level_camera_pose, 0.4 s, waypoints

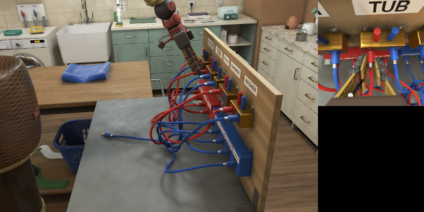R 146 400 1151, 46 89 -2, 5 -4 -100, 16. Base. Camera 664, -2 44 90, 100 4 0
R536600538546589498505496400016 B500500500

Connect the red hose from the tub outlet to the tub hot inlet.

R539600538549586489505485401000 B500500499
